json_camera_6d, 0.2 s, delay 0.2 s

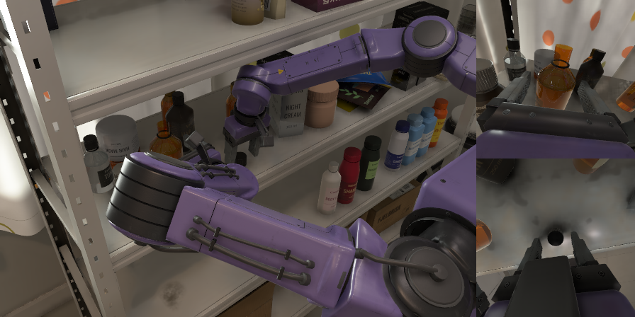R 9 -9 1063, -11 67 74, 81 -36 45, 60. L -149 -15 961, -67 -35 65, 73 -42 53, 94. Camera 1605, 0 -78 -62
{"right": {"position": [0.009, -0.009, 1.063], "rotation": [-0.569, -0.650, 0.504, 0.815, -0.361, 0.453], "gripper": 0.060}, "left": {"position": [-0.149, -0.015, 0.961], "rotation": [-0.089, -0.839, -0.538, 0.733, -0.420, 0.535], "gripper": 0.094}}

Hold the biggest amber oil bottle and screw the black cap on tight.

{"right": {"position": [0.004, 0.000, 1.077], "rotation": [-0.576, -0.604, 0.551, 0.814, -0.361, 0.455], "gripper": 0.060}, "left": {"position": [-0.170, -0.026, 0.984], "rotation": [-0.088, -0.838, -0.538, 0.734, -0.420, 0.534], "gripper": 0.094}}
